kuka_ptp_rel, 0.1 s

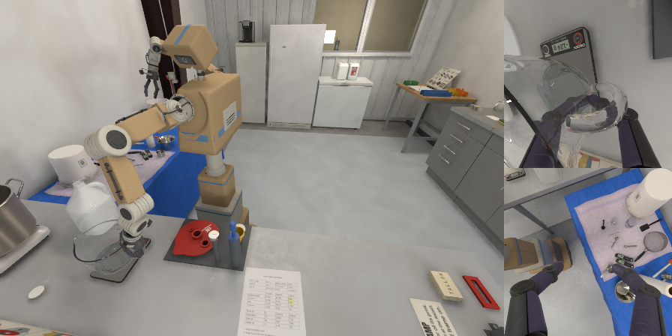R joints 122 23 -101 62 -84 37 153, 492 -185 448, 12 37 -92, 95 -32 0, 75, tips 0 -46 146, 0 45 147. L joints 148 81 97 90 50 6 93, 85 637 81, 41 -2 -91, -91 8 -41, 0, tips 0 8 146, 0 -7 146. Torso joints 666. Base. Camera -505 991 807, 22 -80 -56, -97 -26 -1

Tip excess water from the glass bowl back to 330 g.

R: GRIP(74.1)
L: PTP_REL {A1 -0.06, A2 0.25, A3 -0.36, A4 -0.04, A5 0.82, A6 -0.30, A7 -0.18}
L: GRIP(0.2)
